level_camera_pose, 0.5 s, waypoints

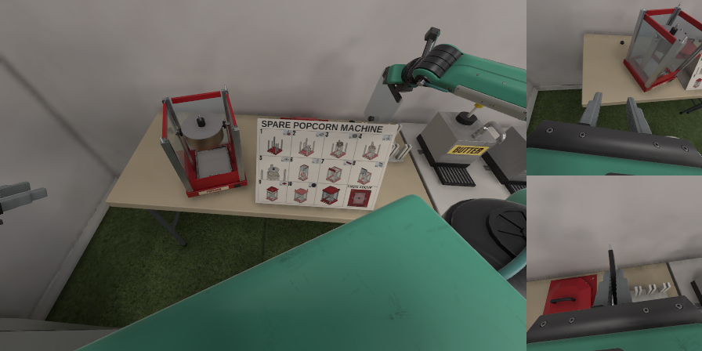R 423 377 667, 4 61 79, 100 0 -5, 8. L -508 386 239, 26 58 78, 95 1 -32, 40. Base. Head -24 54. Camera 676, 0 81 59, 100 0 0
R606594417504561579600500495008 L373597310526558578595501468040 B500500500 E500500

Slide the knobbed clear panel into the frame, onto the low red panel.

R580553407480562576597500525000
